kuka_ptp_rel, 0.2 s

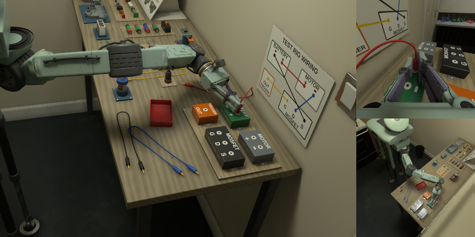R joints 35 109 -116 83 -136 101 115, 897 -197 78, 36 -90 -25, -93 -37 1, 10. Torso joints 617. Base. Camera 357 -1057 811, 28 72 -64, 95 -29 9

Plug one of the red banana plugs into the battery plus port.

PTP_REL {A1 0.76, A2 -0.41, A3 1.02, A4 -0.07, A5 1.18, A6 -1.28, A7 -0.69}
GRIP(0.1)
